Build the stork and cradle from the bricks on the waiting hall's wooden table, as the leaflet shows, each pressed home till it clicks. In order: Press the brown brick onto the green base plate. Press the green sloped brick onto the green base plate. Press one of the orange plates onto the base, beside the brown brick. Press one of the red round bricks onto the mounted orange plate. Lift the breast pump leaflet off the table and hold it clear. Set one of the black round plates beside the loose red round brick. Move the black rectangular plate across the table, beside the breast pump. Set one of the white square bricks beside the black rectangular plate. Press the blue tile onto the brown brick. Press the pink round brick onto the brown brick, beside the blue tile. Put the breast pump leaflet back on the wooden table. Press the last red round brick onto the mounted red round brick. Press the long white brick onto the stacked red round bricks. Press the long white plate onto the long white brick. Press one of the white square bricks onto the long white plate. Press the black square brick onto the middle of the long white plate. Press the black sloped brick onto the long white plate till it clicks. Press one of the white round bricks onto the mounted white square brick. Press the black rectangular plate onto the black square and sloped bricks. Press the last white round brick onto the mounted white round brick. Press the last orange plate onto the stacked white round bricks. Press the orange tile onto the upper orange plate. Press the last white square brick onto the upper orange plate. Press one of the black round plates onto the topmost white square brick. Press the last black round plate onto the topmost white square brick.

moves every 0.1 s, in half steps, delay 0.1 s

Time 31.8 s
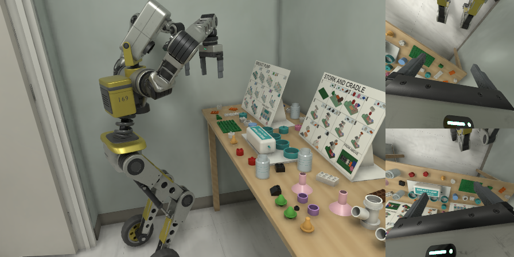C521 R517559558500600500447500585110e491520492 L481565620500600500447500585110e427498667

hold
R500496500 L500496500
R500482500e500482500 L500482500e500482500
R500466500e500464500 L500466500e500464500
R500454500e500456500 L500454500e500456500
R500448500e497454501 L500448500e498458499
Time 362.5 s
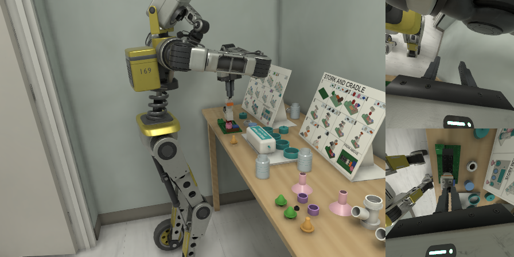C521 R539593597500600500593500536008e560547529 L478551623441578521479461590046e470468656

R500500500500498500500
hold
R500500500500500500500
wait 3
R503502499
R503504499
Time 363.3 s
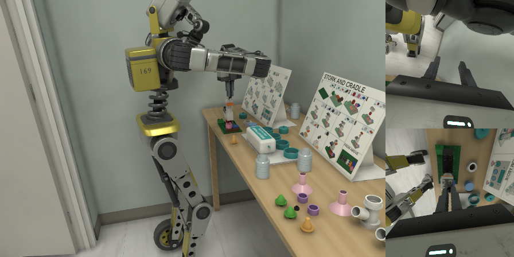C521 R539593597500600500593500537008e560547529 L478551623441578520479461590046e470468656

hold
R500502500
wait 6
R498500499
hold
hold
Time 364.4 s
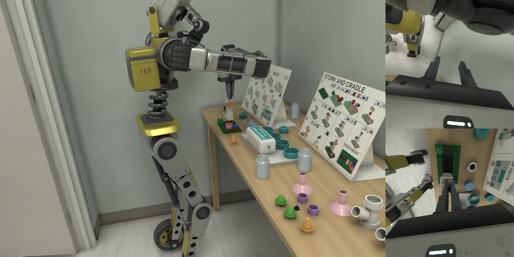C521 R540594597500600500593500537008e560547528 L478551623441578520479461590046e470468656

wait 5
R500504500
R500506500
R500506500
R500506500
hold
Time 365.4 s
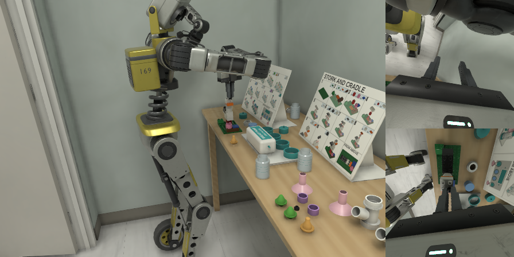C521 R539594597500600500593500537008e560548528 L478551623441578520479461590046e470468656

hold
hold
R500506500
R500508500
R500508500
R500508500
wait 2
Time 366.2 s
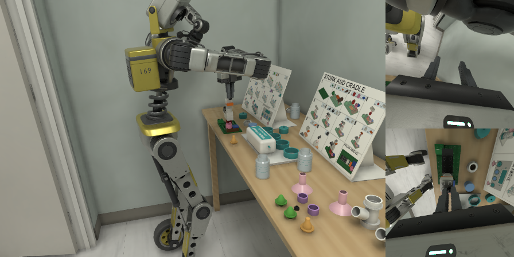C521 R539595597500600500593500537008e560548528 L478551623441578521479461590046e470468656

R502506501
R502504501
R502502501
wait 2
R500502500500500500516
hold
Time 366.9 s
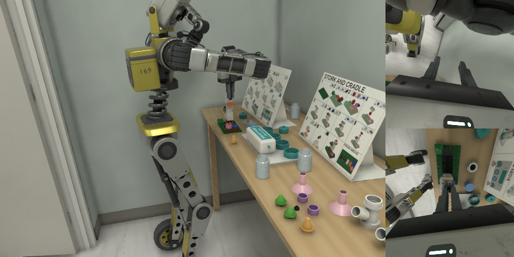C521 R540595597500600500593500537009e560548528 L478551623441578521479461590046e470468656

hold
hold
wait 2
R501468498500502500500
R501434490500504500500e511450498
R506422464500510500500e517436468
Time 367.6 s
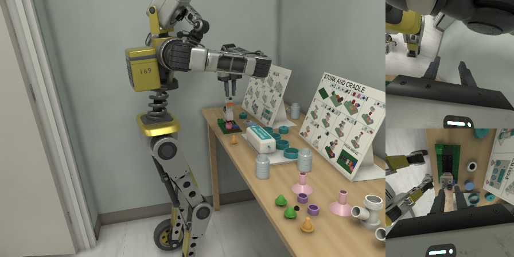C521 R540591597500600500593500536024e560547528 L478551623441578520479461590046e470468656

R514434431500516500500e517436434
R520468401500518500500e511452400
R522504383500518500500
R524524377499520502500
R524530377499520502500
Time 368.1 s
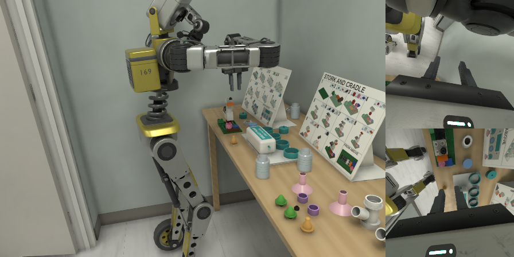C521 R544581573501600501598499522024e563534507 L478551623441578520479461590046e469469657

R522532376498520499500
R522532376498520499500
R524532377499520502500
R524532377499520502500
R522532376498520499500
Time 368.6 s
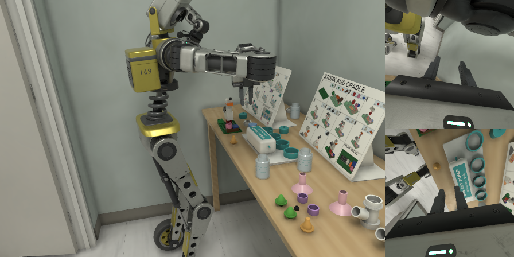C521 R551590540500600501600500503024e550538471 L478551623441578520479461590046e469469657

R522530376498520499500
R524530377498520499500
R524530377500520500500
R524530377500520500500
R524530377498520499500
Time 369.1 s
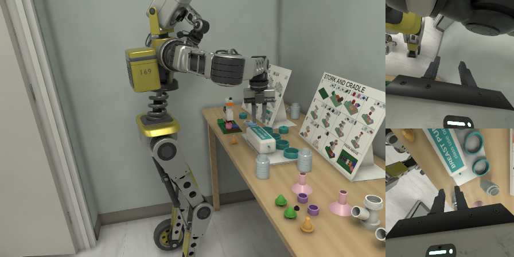C521 R557598506500600501599500484024e522533447 L478551623441578520479461590046e469469657

R523530379498520499500
R521530378500520500500
R521532378500520500500
R519536378500518500500
R516538381500518500500
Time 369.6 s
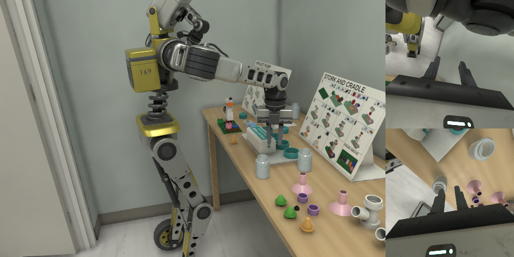C521 R563607473500600501594500466024e505527441 L478551623441578520479461590046e469469657

R512542381498520499500
R507546382498516499500
R505548383498510499500
R505546394
R504540408500502500500
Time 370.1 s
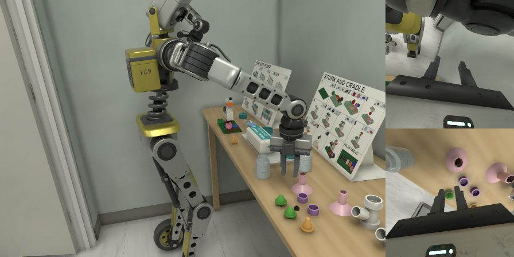C521 R565619441500600500588500453024e504526440 L478551623441578520479461590046e469469657

R502532427
R503524444
R502514469
hold
hold
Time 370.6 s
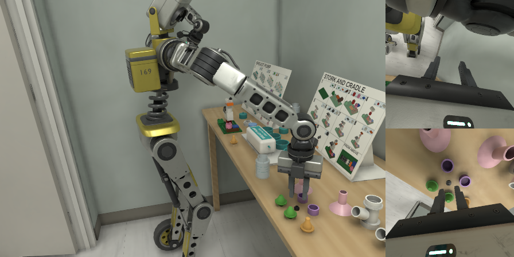C521 R566626425500600501588501453024e509530442 L478551623441578520479461590046e469469657

hold
hold
R499512502
R499526504
R501534504498500499500
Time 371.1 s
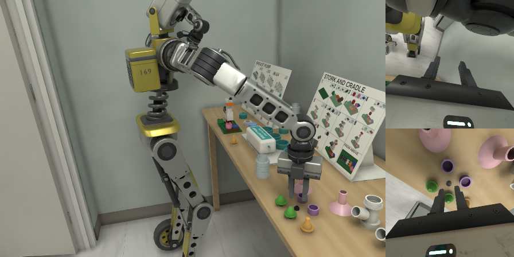C521 R566628426500600500588500453024e510530442 L478551623441578520479461590046e469469657

R499532504
R499524502
R500518500
R499514502
R500508500
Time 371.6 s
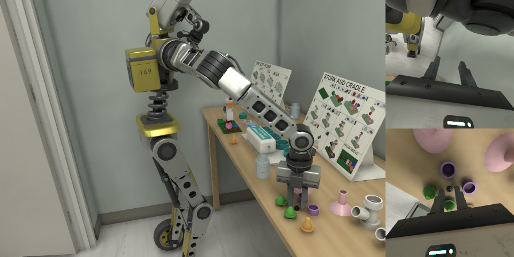C521 R566635427500600500588500453024e513533443 L478551623441578520479461590046e469469657

hold
hold
hold
R500500500500500500476
hold
hold
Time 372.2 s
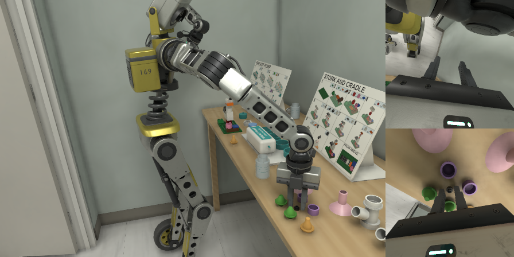C521 R566635426500600500588500453009e514533443 L478551623441578520479461590046e469469657

hold
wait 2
R500466500500496500500
R499430502500492500500
R497404508500484500500
R495394520502474501500
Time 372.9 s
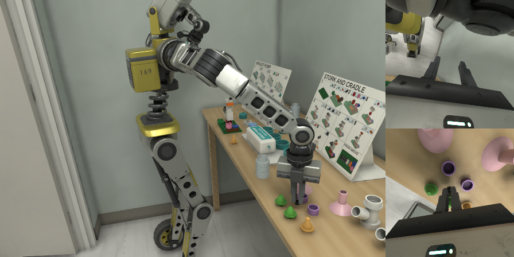C521 R566628426500600499590499455008e510530442 L478551623441578521479461590046e469469656

R489400549502470501500
R484416581500468500500
R480444607499466502500e463482498
R475470620501466503500e477492498
R475484627502468501500e494498500
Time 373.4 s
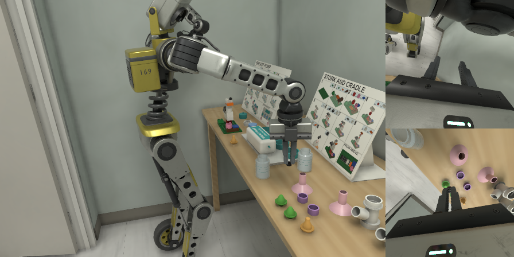C521 R563604443501600499598499482008e496521440 L478551623441578521479461590046e469469656

R474486629502468501500
R474488629502466501500
R474488629502466501500
R473486626501468503500
R474486624499468502500
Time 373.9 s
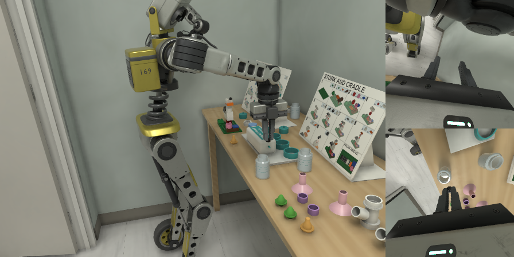C521 R556600477501600500599499513008e498521440 L478551623441578521479461590046e470469656

R476486625500468500500
R475486627502468501500
R475486627502466501500
R476486625500466500500
R476484625500468500500e620560580
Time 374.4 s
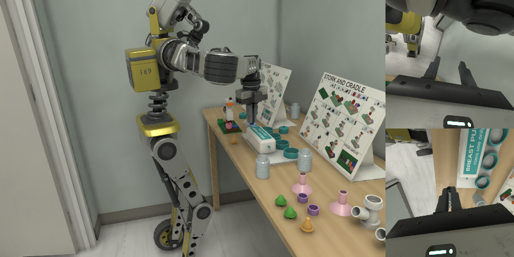C521 R549596512500600500590500543008e520533446 L478551623441578521479461590046e469469656

R476484625502468501500e618548600
R474486624500468500500
R474486618500468500500
R478488605502472501500
R482490587502478501500
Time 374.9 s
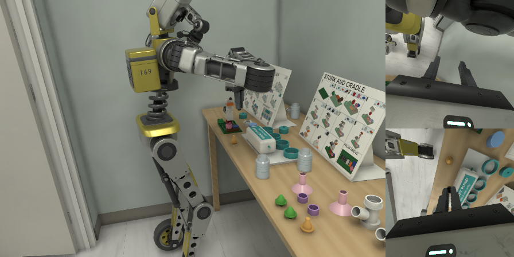C521 R542592545501600499574500568008e551547474 L478551623441578521479461590046e469469656

R485492569500482500500
R488494553500486500500e524492559
R493496540502490501500e517476542
R494496530502492501500e512478532
R497498516e505494517
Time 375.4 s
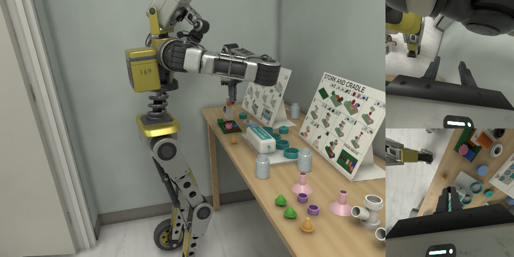C521 R538590563501600500562500578008e560546495 L478551623441578521479461590046e469469656

hold
R500500500
hold
B500500501
B500500509
B500500522
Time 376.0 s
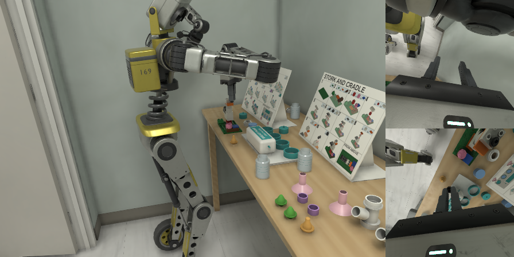C521 R538589565500600500560500580008e560545497 L478551623441578520479461590046e469469657

B500500538
R499500502 B500500551
L497500501 B500500561
B500500567
B500500570
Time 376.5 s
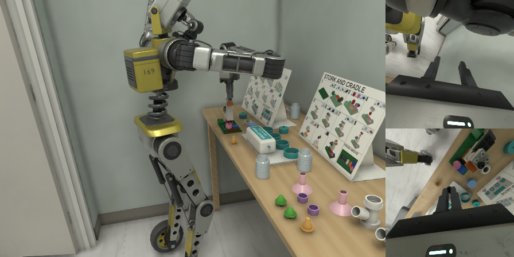C521 R536589577500600500548500588008e569545513 L468551626439578511466461585046e455469657

B500500568
B500500562
B500500552
B500500539
B500500525
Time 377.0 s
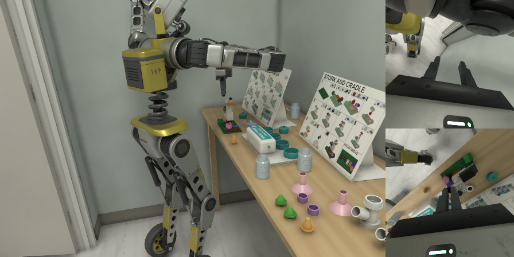C521 R531589595500600500525500597008e577545541 L453551626438578496446461575046e432469653

L503500499
hold
L502500501
hold
R500500500
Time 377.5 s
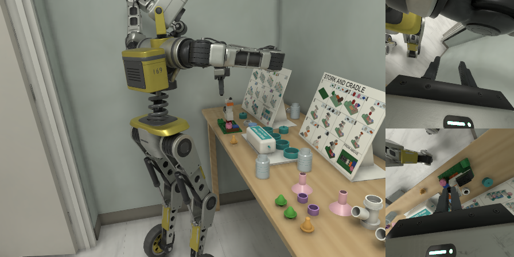C521 R529589598500600500521500598008e578545546 L450551625438578494443461572046e428469652

hold
hold
R516510501500468500500
R531520502500440500500
R531520496500452500500
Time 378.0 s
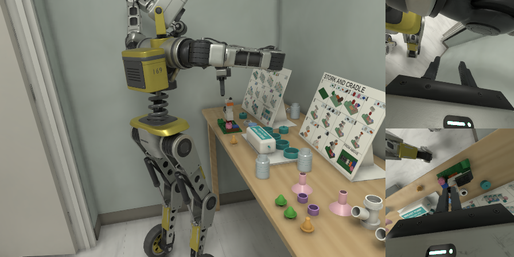C521 R531591598500600500505500600008e578545545 L450552626438578494443461572046e428469652

R521514488500478500500
hold
hold
R500500500
hold
hold
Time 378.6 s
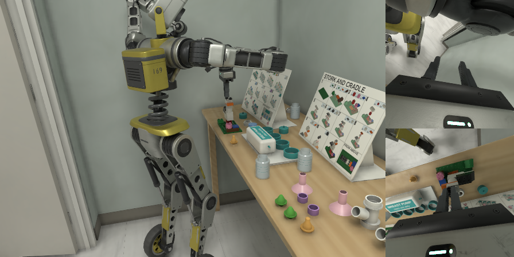C521 R535593597500600500489500599008e579546540 L450551626438578494443461572046e428469652

hold
hold
R504502501
R508504501
hold
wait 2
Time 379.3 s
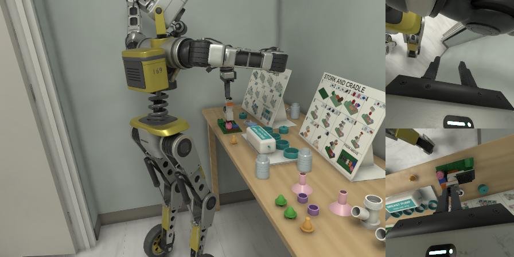C521 R536594597500600500489500599008e579546539 L450551626438578494443461572046e428469652

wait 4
R500504500
R499506502
R499508502
hold
R500504500
hold
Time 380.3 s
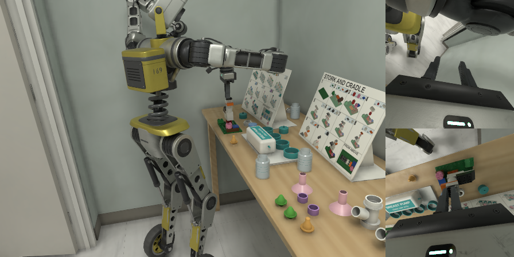C521 R536595597500600500489500599008e579547539 L450551626438578494443461572046e428469652

hold
R500506500
R500508500
R500508500
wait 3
R502506501
R502504501
R500502500
hold
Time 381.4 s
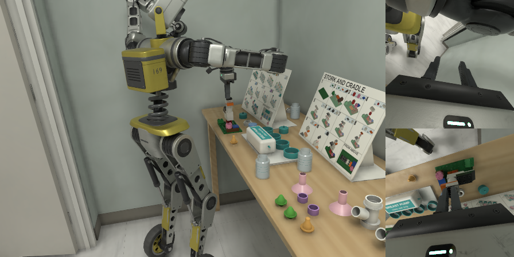C521 R536595597500600500489500599008e579547539 L450552626438578494443461572046e428469652

hold
R500502500500500500516
hold
hold
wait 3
R496476499500500500537
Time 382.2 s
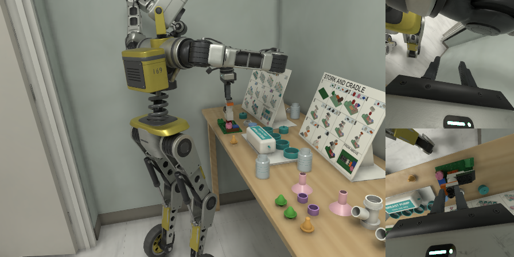C521 R536596597500600500489500599024e579547539 L450551626438578494443461572046e428469652

R490450499
R471436498
R451436496e501456540
R441444492e499446544
R441458492e494458547
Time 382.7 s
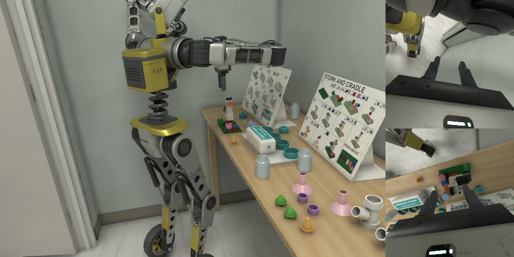C521 R528582596500600501489499599061e579540545 L450551626438578494443461572046e428469652

R452480492
R465498490
R481504493
hold
hold
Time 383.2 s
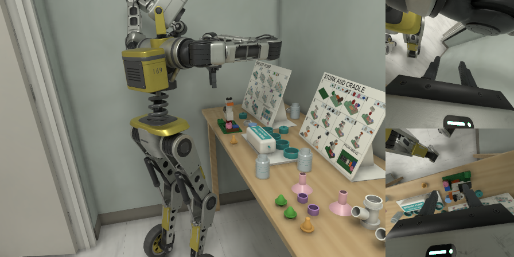C521 R519578594500600500489500599061e578535554 L450551626438578494443461572046e428469652

R500500500
hold
hold
hold
hold
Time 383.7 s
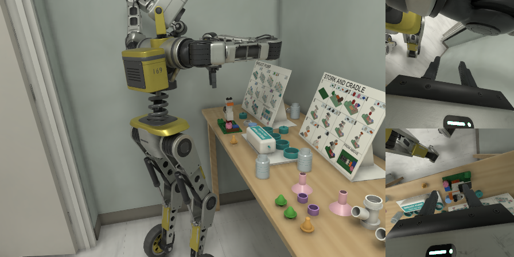C521 R519578594500600500489500599061e578535554 L450551626438578494443461572046e428469652

hold
hold
hold
hold
hold
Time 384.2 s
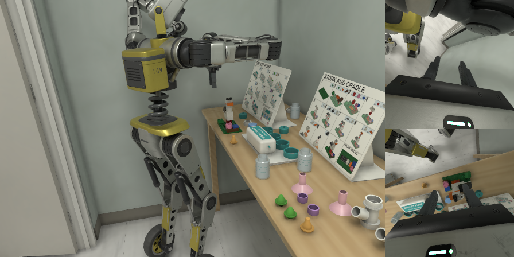C521 R519578594500600500489500599061e578535554 L450551626438578494443461572046e428469652

hold
hold
hold
hold
hold
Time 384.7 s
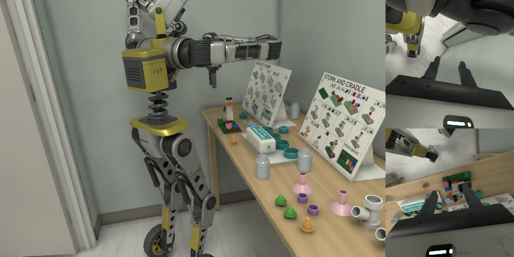C521 R519578594500600500489500599061e578535554 L450551626438578494443461572046e428469652

done
